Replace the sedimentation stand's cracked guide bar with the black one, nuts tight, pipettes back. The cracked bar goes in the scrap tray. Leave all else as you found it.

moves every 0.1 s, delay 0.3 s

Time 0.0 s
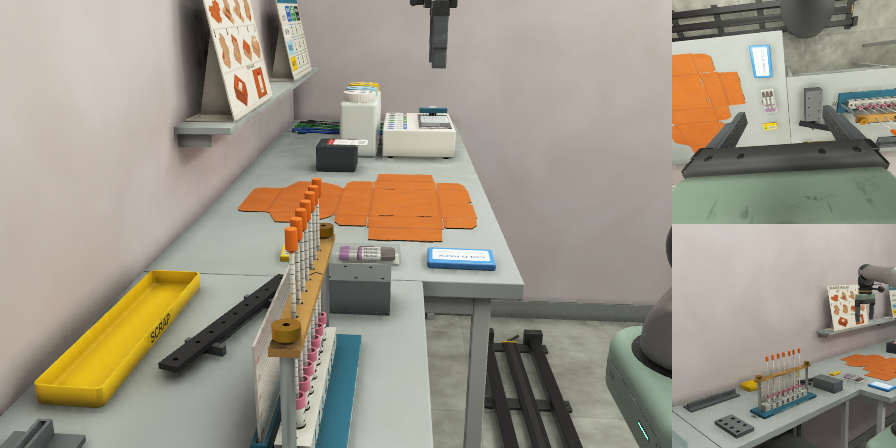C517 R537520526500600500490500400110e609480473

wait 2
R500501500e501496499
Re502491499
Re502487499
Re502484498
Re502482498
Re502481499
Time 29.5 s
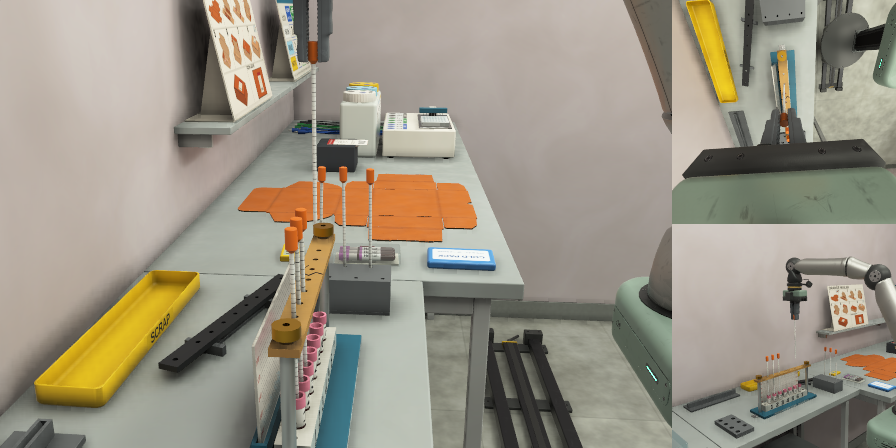C517 R492513451500600500600500490011e581467466

R514516541
R520526532
R524533526
R527536524
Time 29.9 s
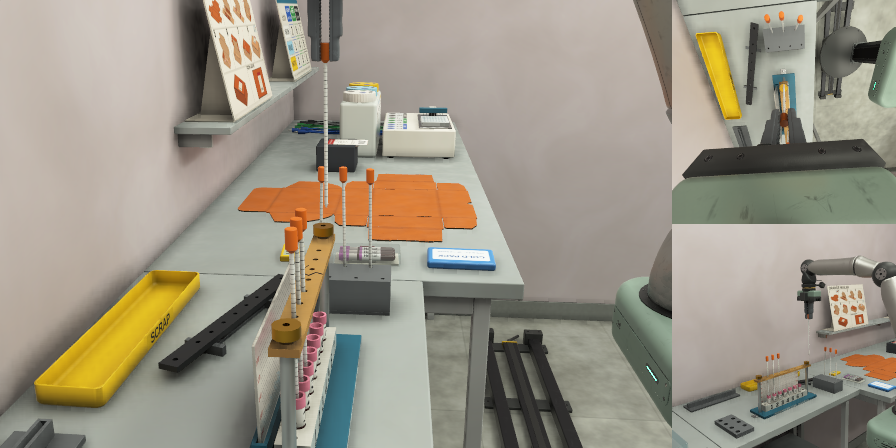C517 R496516473500600500600500490011e587465471

R527537523
R526537521
R521534517
R514528512
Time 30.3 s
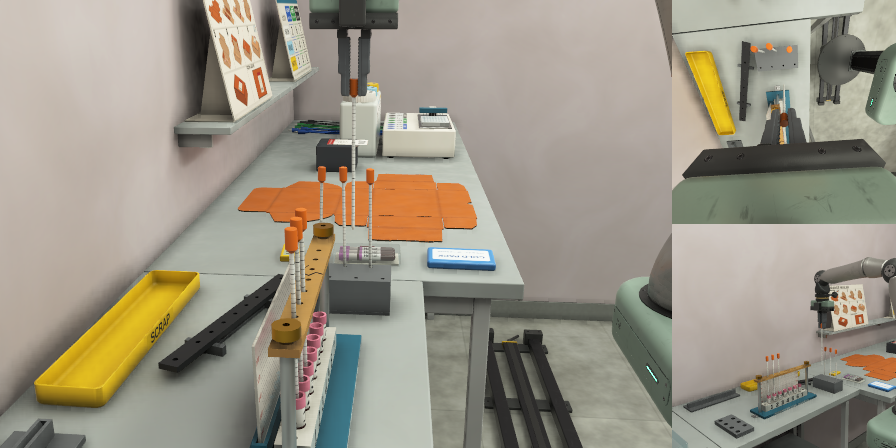C517 R507531484500600500600500490011e597462472

R507521507
R502513502
R500506500
hold
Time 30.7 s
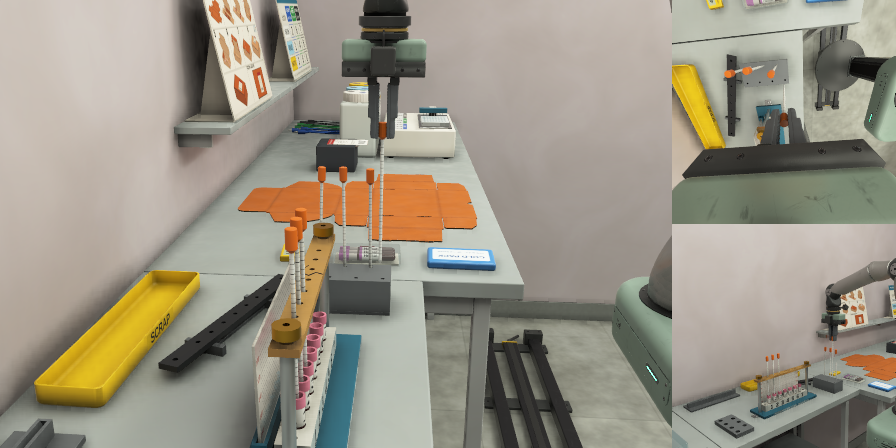C517 R515545491500600500600500490011e600461472

hold
R500500500
hold
hold
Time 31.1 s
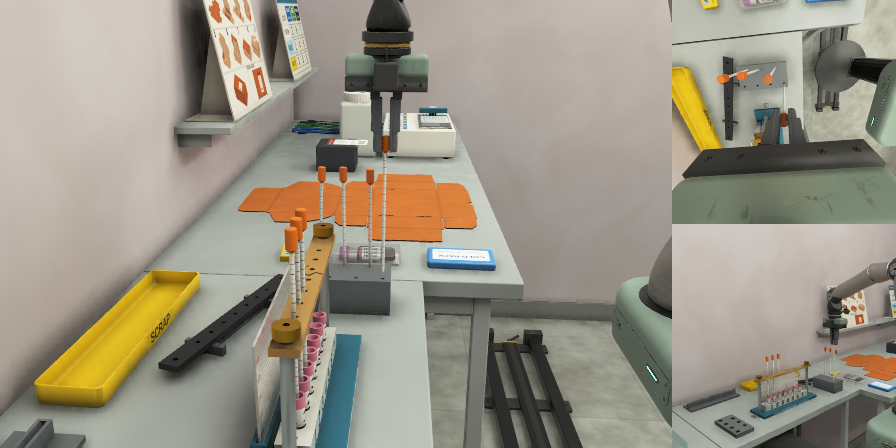C517 R515547491500600500600500490011e599461472

R500501501
R500504502
R500510501
R500518500
R500528500
R500529500
R500522500
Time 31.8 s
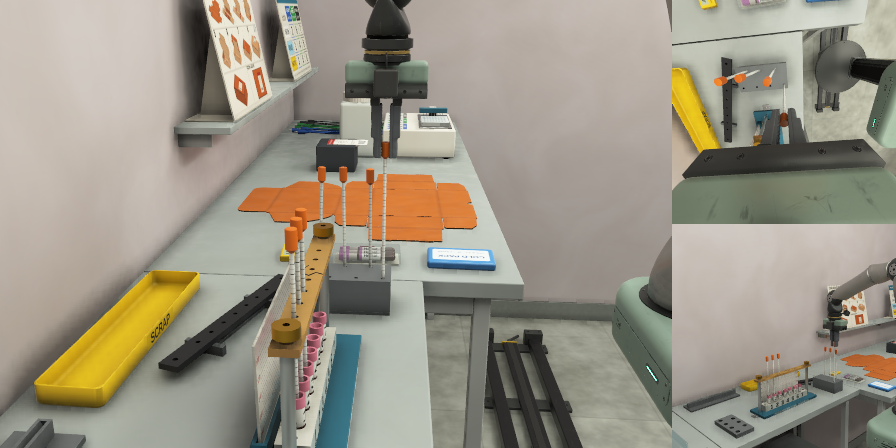C517 R515552492500600500600500490011e598462473

R500512500
R500505500
hold
hold
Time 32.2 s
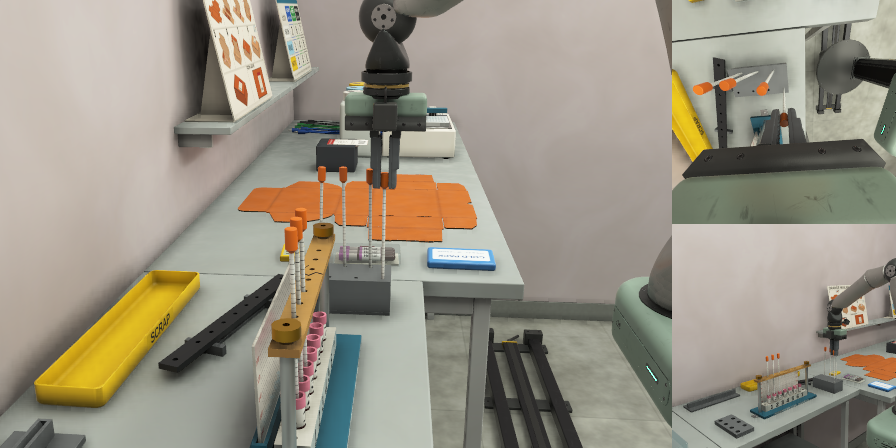C517 R515562492500600500600500490011e594463474

R500500500500500500515
hold
hold
hold
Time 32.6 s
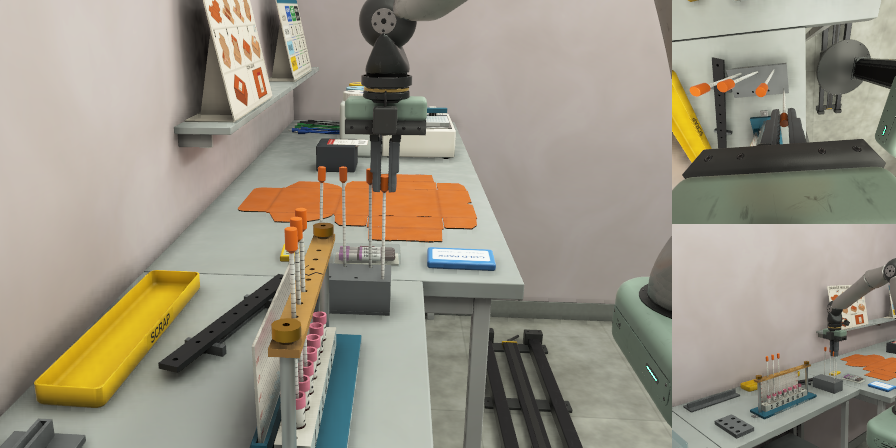C517 R515562492500600500600500490026e594463474

R500498497
R499495491
R496492480
R492490469
R487490460
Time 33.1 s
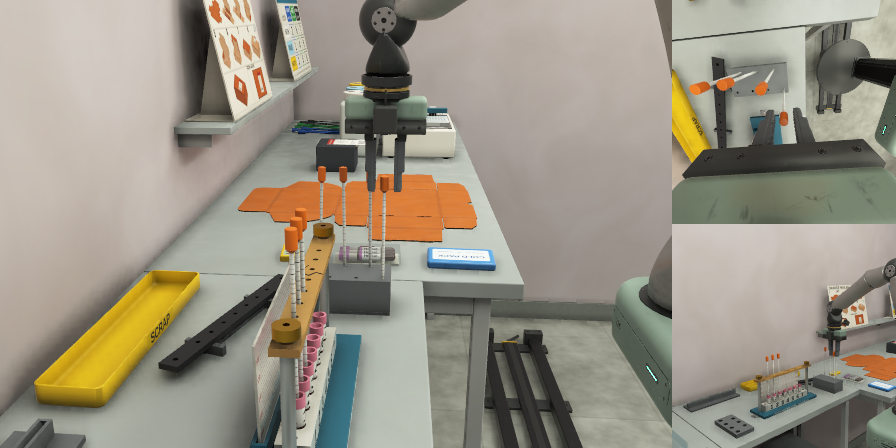C517 R515561490500600500600500490026e595463474

R483493455
R480495454
R479496453
R480496453
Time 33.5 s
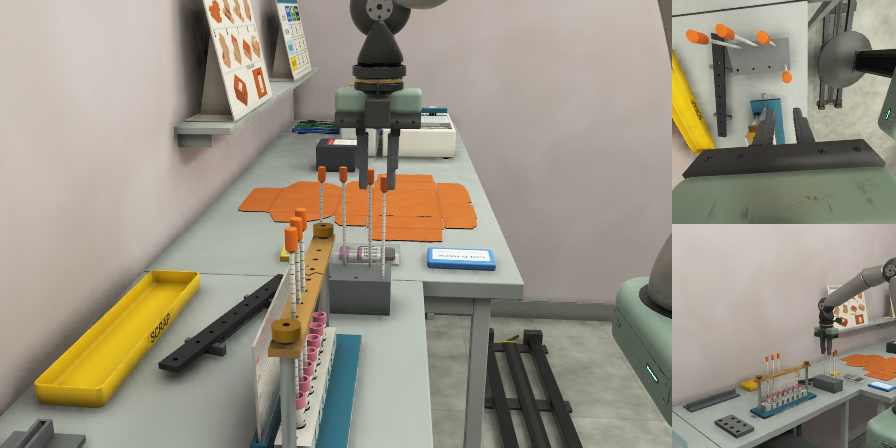C517 R510557474500600500600500490026e593463470

R480497453
R479497454
R479496454
R481496454
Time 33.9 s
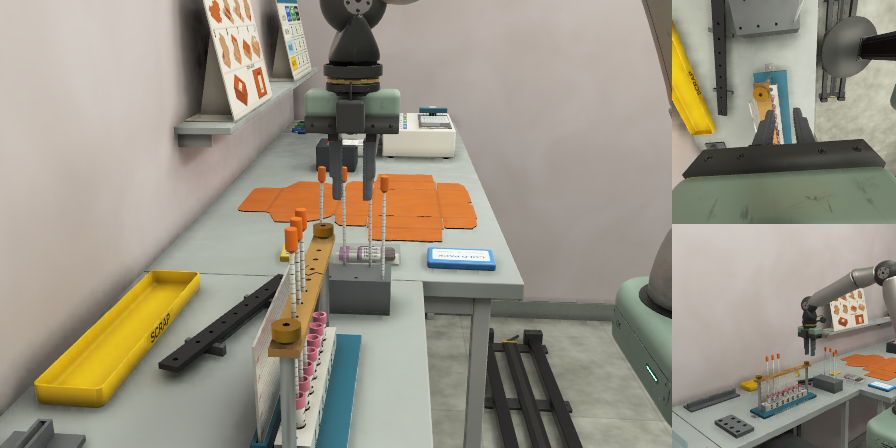C517 R501555453500600500600500490026e585466467

R483497456
R486498459
R491499464
R495499472
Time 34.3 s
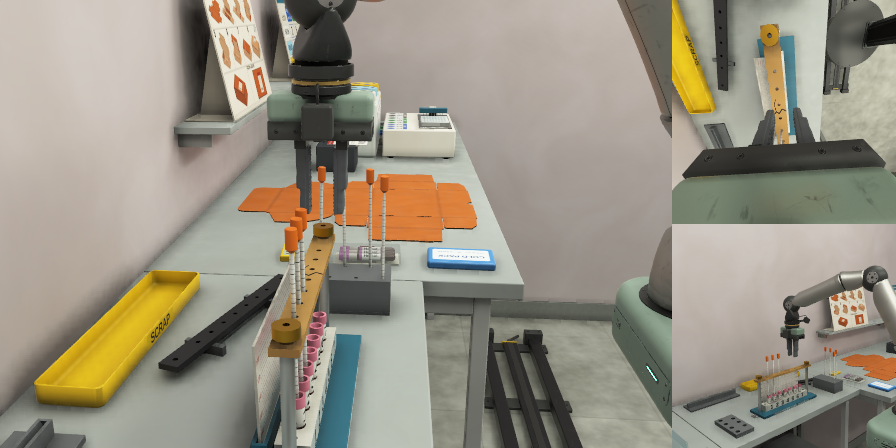C517 R492554433500600500599500490026e575471461

R497500482
R499500491
R500500497
hold
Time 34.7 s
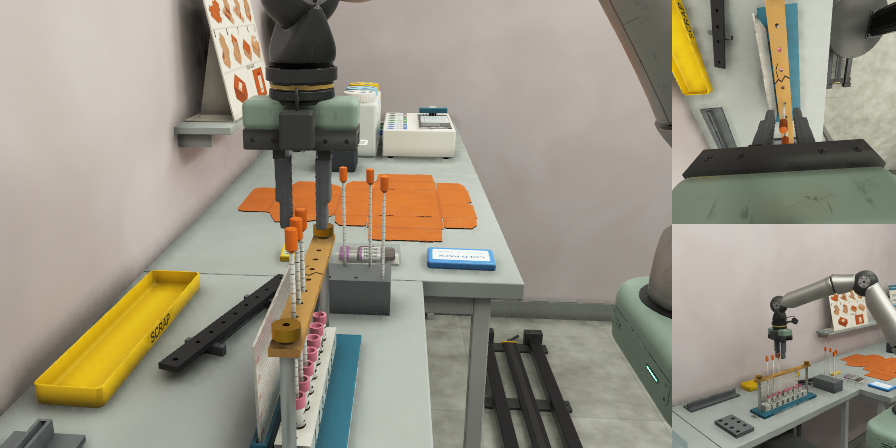C517 R489553420500600500599500490026e570474456

hold
hold
R500500500500500500484
hold
hold
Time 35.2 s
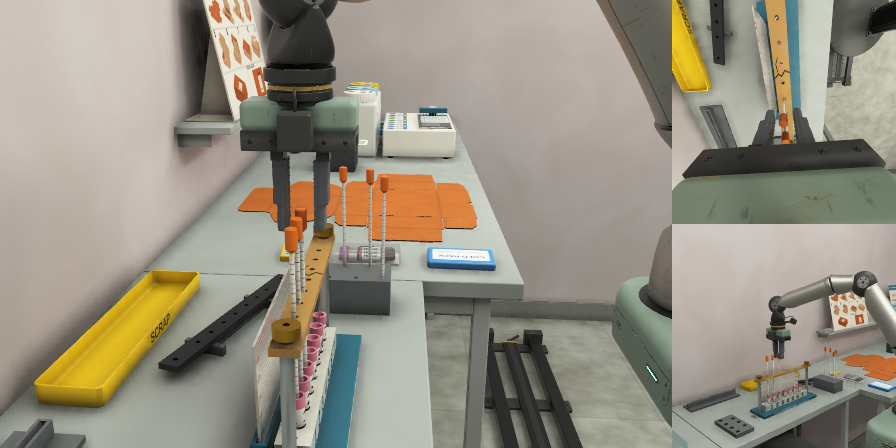C517 R489553420500600500600500490026e570474456

hold
R500497500
R500492500
R500483500
R500472500
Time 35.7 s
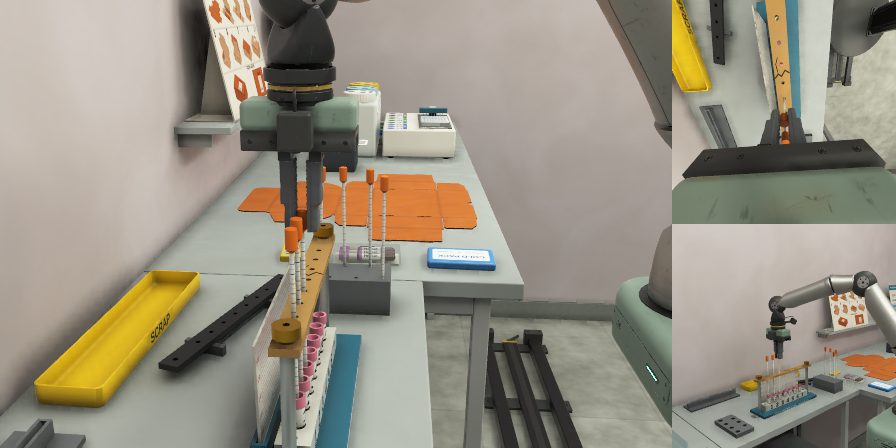C517 R489553419500600500600500490011e570474456

R500463500
R500457500
R500455500
R500455500
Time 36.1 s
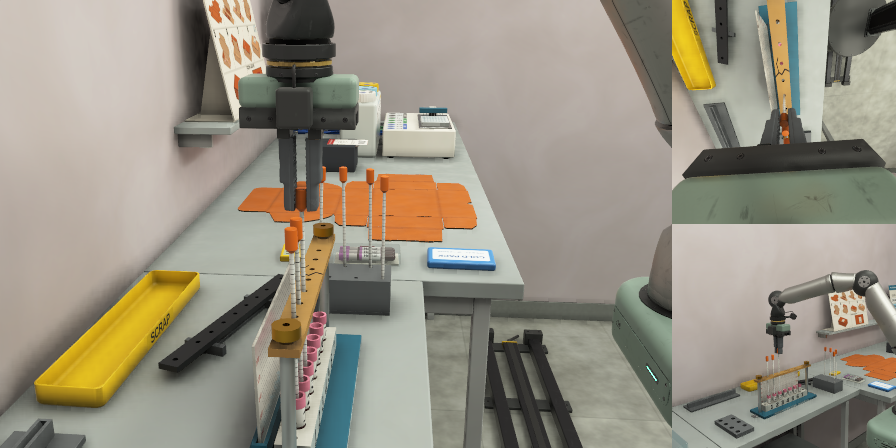C517 R489544420500600500600500490011e572473456

R501458503
R501463509
R502472521
R503484534
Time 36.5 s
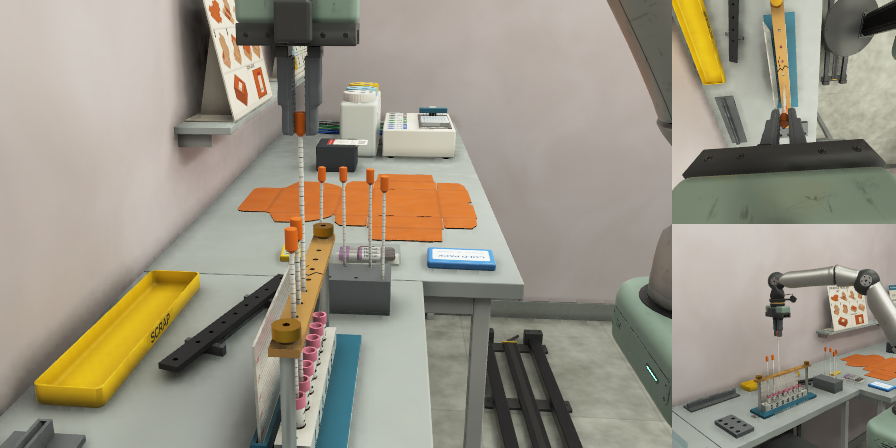C517 R489524420500600500600500490011e572473455

R504494543
R504499548
R504500549
R505500550
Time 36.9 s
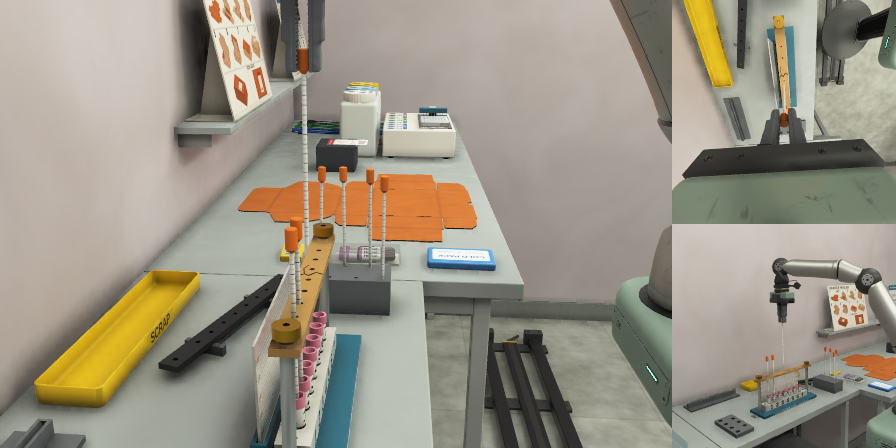C517 R491513431500600500599500490011e576470460

R505501550
R505501550
R504503547
R501508544
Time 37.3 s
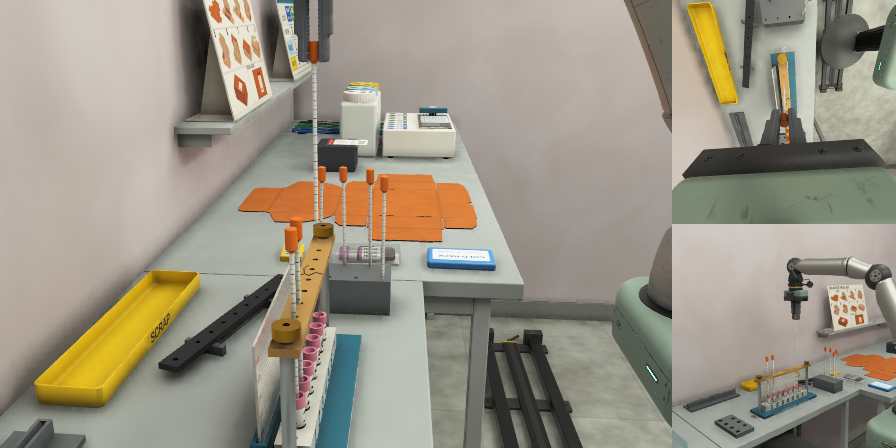C517 R493513453500600500600500490011e582467467

R497517540
R493528535
R489535531
R487538529
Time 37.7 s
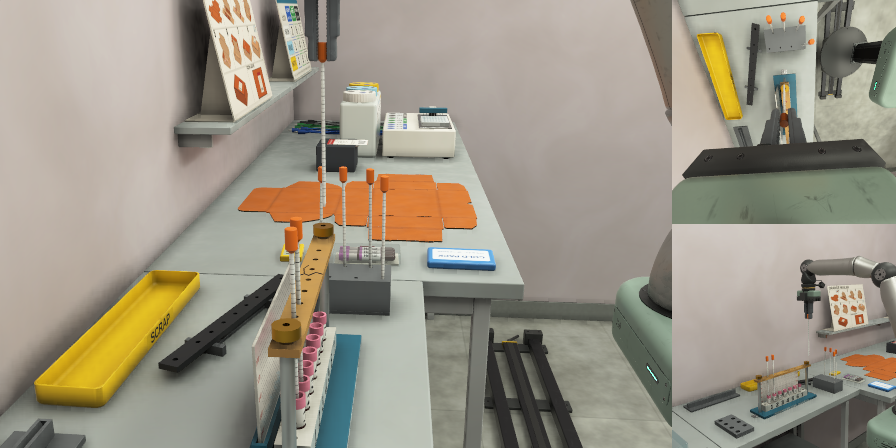C517 R493516473500600500600500490011e583467472

R488538527
R489537524
R491533519
R494527513
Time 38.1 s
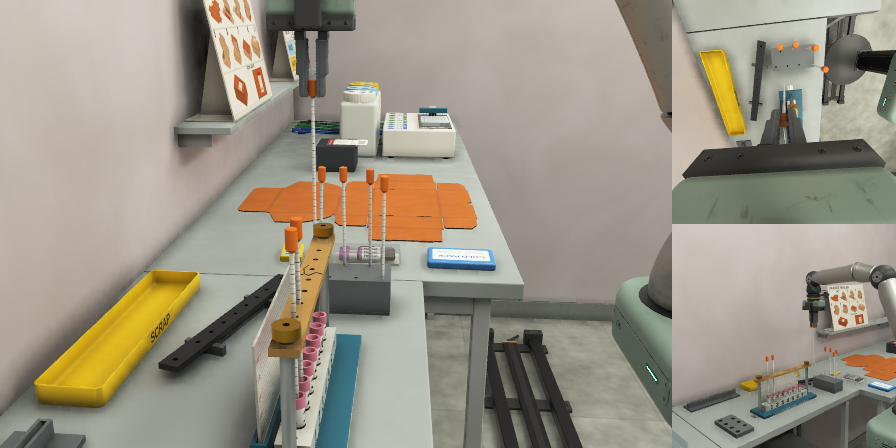C517 R489532487500600500600500490011e578470477

R497519506
R499512502
R500506501
R500502500
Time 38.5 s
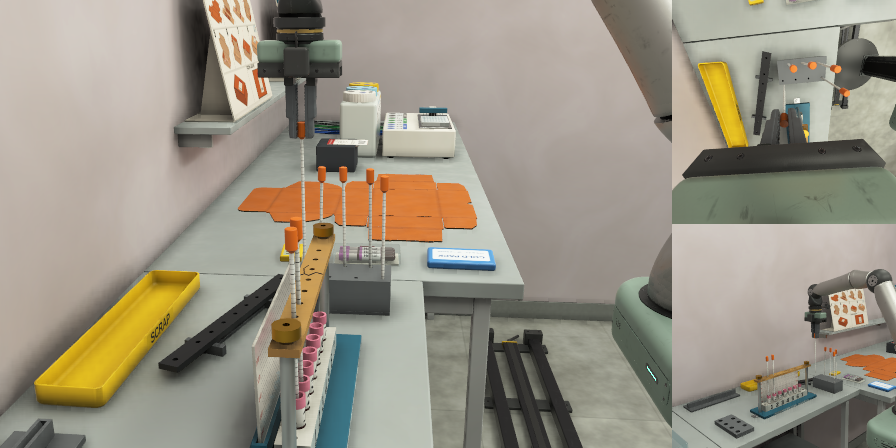C517 R486545494500600500600500490011e574473480

hold
hold
hold
R499500501
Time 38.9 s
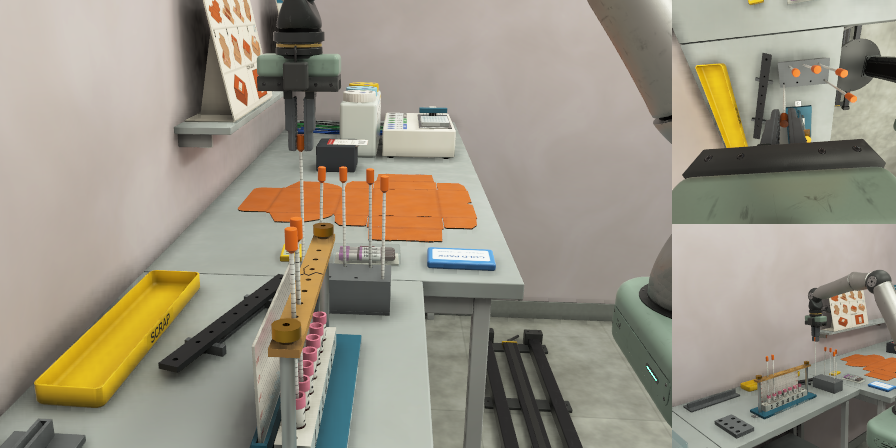C517 R485548494500600500600500490011e573473480

R499502502
R500507502
R500514501
R500523500
R500530500
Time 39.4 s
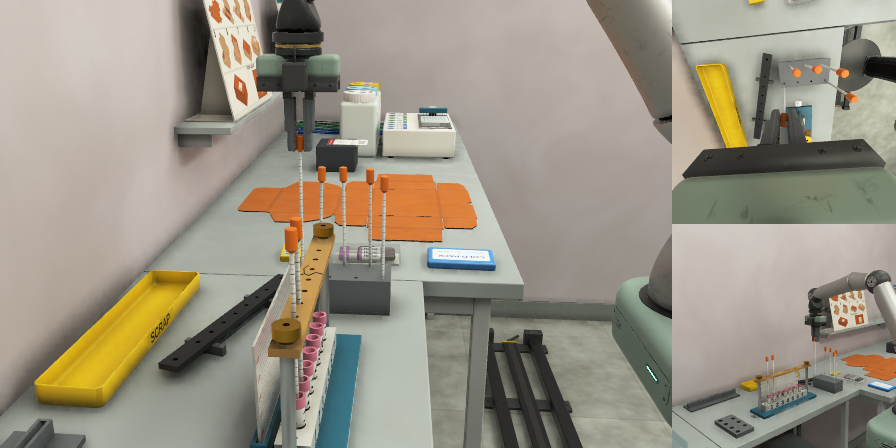C517 R485548495500600500600500490011e573474481

R500526500
R500517500
R500507500
hold
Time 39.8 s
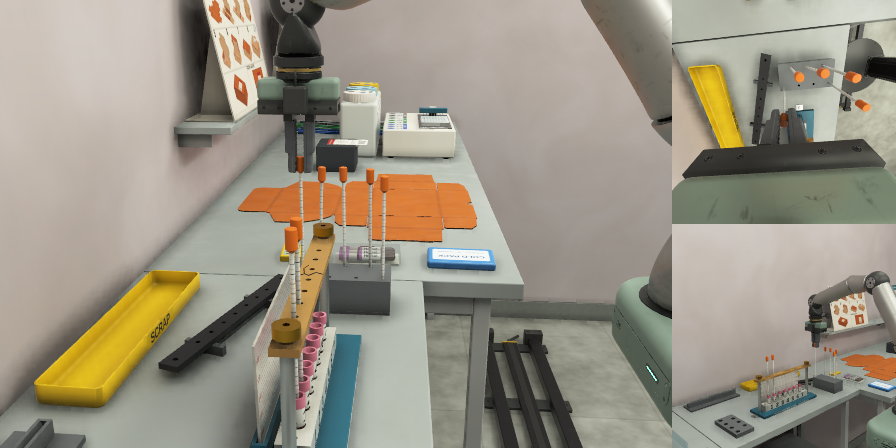C517 R485560495500600500600500490011e571475481

hold
R500500500500500500515
hold
hold
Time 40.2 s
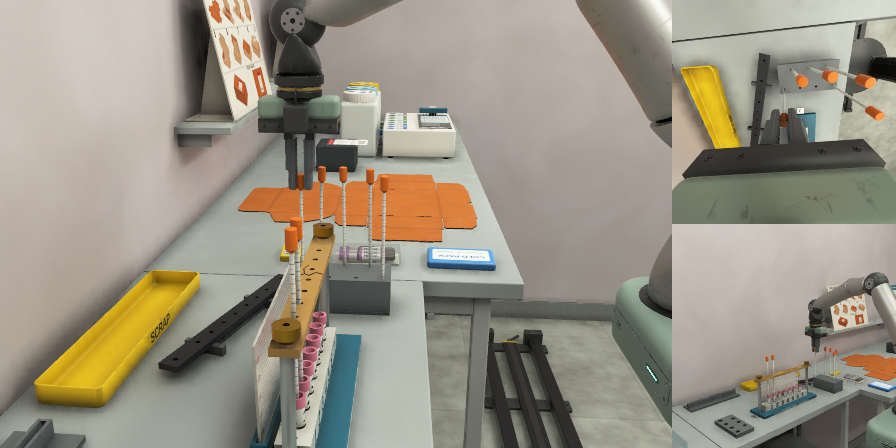C517 R485562495500600500600500490011e570475482

hold
R500499499
R500496493
R499493484
R499491470
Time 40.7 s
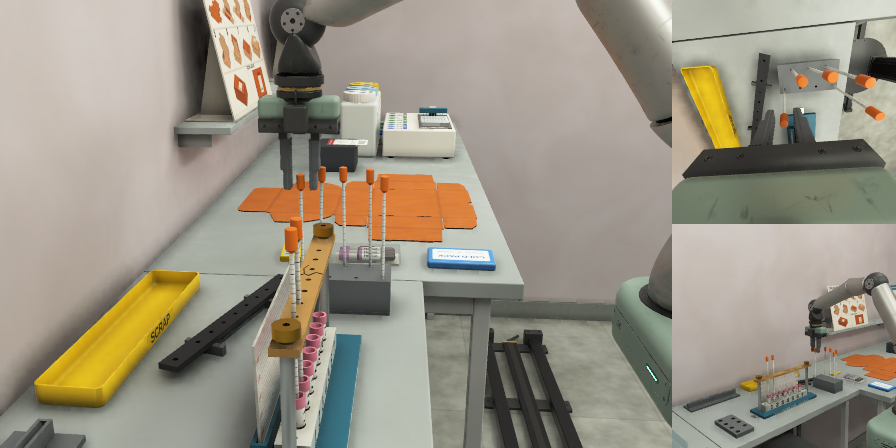C517 R485562495500600500600500490026e570475482

R500489458
R502491451
R504495448
R504497446
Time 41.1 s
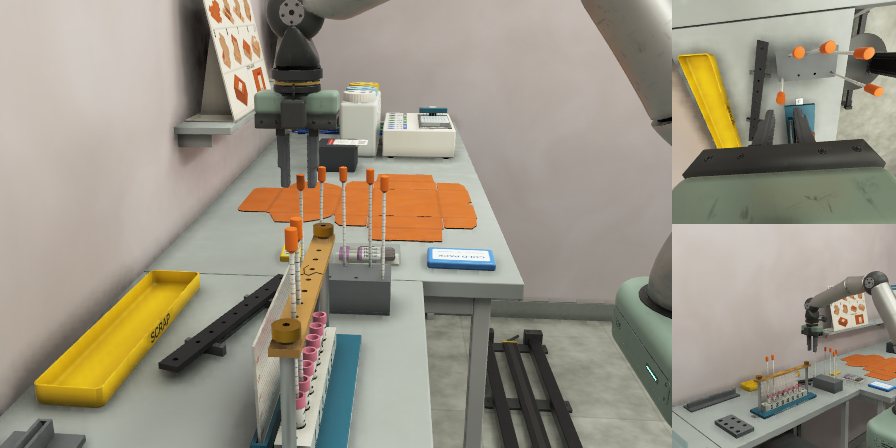C517 R485558482500600500600500490026e572474477

R504496446
R504496447
R504496446
R504496446
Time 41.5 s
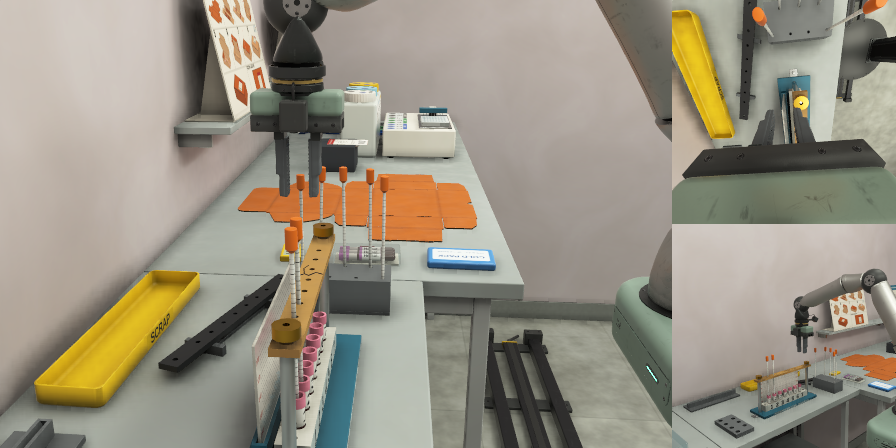C517 R487556459500600500599500490026e573472469

R504497447
R504497448
R503497449
R501498455
